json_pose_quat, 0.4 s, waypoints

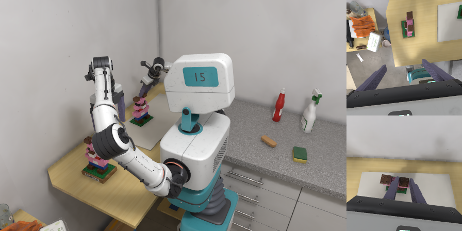R 571 -409 190, 50 -7 -86, -13 -99 0, 36. L 331 173 379, 0 0 -100, 0 -100 0, 128. Base. Camera -286 838 1004, 39 -74 -55, -89 -46 0
{"right": {"position": [0.571, -0.409, 0.190], "rotation": [0.018, 0.963, -0.065, 0.262], "gripper": 0.036}, "left": {"position": [0.331, 0.173, 0.379], "rotation": [0.001, 1.000, 0.001, 0.000], "gripper": 0.128}, "base": [0.000, 0.000, 0.000]}

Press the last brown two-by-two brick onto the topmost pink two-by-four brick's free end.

{"right": {"position": [0.566, -0.407, 0.202], "rotation": [0.016, 0.963, -0.065, 0.260], "gripper": 0.045}}
